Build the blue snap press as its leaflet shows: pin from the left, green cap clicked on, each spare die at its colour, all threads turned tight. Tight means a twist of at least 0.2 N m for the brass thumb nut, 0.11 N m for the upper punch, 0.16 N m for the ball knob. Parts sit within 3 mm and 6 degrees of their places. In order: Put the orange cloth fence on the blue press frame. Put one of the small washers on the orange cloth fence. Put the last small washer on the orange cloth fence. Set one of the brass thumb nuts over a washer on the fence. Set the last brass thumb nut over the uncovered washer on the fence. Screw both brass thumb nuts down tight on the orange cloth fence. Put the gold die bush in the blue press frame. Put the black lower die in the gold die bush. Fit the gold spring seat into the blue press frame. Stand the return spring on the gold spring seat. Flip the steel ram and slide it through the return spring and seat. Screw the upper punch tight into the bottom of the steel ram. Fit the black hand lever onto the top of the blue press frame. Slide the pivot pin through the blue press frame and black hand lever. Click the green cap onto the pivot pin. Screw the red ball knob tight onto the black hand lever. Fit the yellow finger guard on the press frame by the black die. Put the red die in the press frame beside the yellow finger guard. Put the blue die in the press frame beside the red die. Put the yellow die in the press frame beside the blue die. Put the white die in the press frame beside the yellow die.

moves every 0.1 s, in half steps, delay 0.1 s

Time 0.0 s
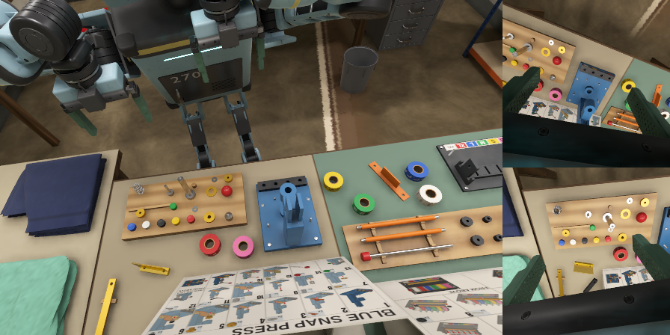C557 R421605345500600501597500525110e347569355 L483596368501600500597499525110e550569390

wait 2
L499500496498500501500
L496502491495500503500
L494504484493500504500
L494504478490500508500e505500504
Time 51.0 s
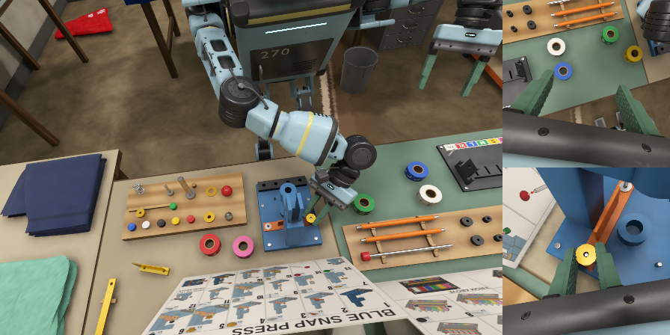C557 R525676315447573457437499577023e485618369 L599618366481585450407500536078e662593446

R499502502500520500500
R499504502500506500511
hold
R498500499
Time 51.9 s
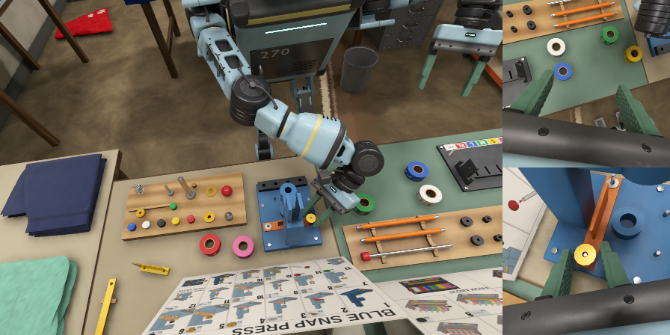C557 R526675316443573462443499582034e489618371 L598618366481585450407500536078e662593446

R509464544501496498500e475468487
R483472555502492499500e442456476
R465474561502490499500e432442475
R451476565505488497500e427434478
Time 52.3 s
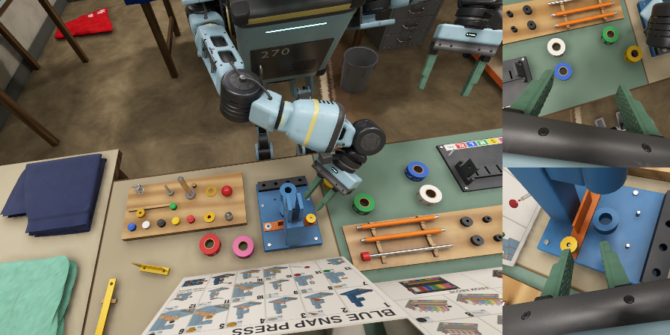C557 R524668328446574459439500579034e480609367 L598618366481584450407500536078e662593446

R439476566505486497500e418442482
R423478564504482499500
R411480559505480497500
R399482551505478497500
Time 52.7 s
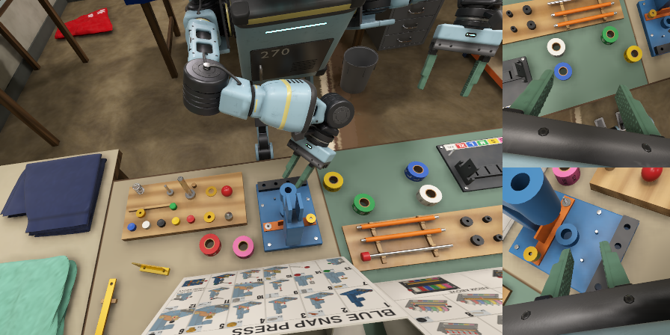C557 R508663341454576453428500570034e459599364 L599618366480584450407499536078e662593446

R392484539504476499500
R387488525502474499500
R388492515502474499500e360476536
R385494510502474499500e355484552
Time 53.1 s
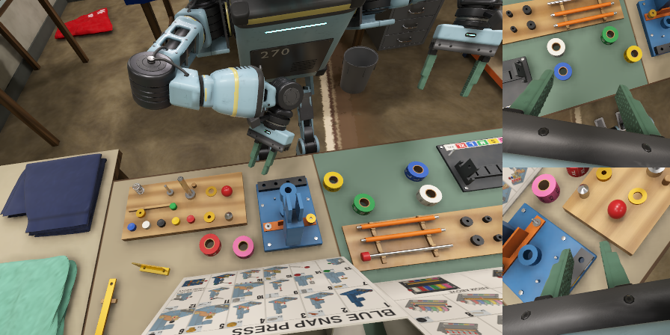C557 R484660347465577446416500555034e430594368 L598618366480584450407499536078e662593446

R384494506502472499500e350492573
R387496505500472500500e353500591
R391494506498474499500e361508609
R393494506498474499500
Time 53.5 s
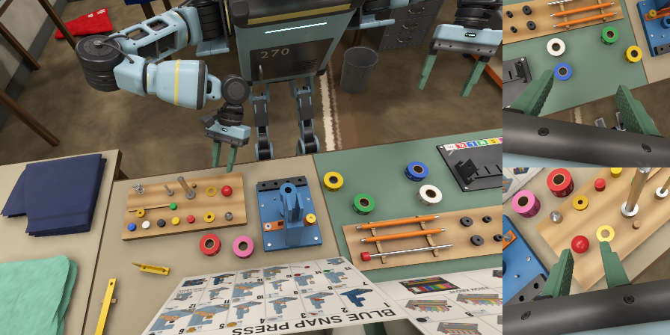C557 R460659348478577441407501536034e398594388 L598618366480585450407499536078e662593446

R396490503498476501500
R396496503498476501500
R395496498496476501500
R393498490496476501500
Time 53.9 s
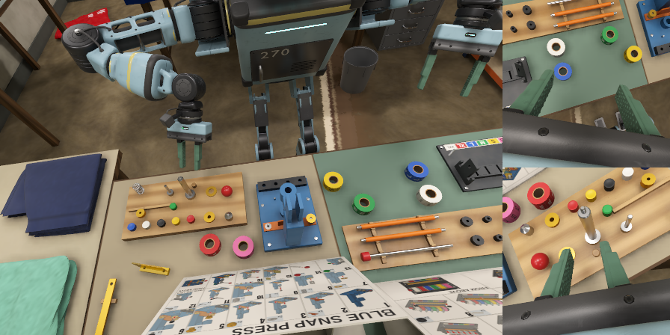C557 R437657348490576436402502518034e376606422 L598618366480584450407499536078e662593446

R391502475496476501500
R396508457496478501500
R407516439495478503500
R417522426495480503500
